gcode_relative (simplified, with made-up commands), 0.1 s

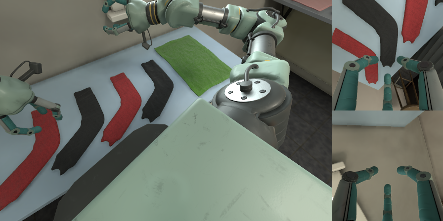R 558 -276 1112, 81 54 -23, -18 61 77, 50, tips 0 -33 147, 28 16 146, -28 16 146. L 445 69 1011, 0 -1 -100, -59 -80 0, 49, tips 0 33 147, 28 -16 146, -29 -17 146. Base. Head -46 60. Camera 71 -50 1357, 34 -36 -87, -72 -69 0

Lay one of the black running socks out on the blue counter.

T1 G91 G1 X-2.6 Y2.9 Z-15.7 A-3.1 B3.6 C1.5 S50.1
T2 G91 G1 X0.0 Y0.0 Z0.0 A0.0 B0.0 C0.0 S49.5
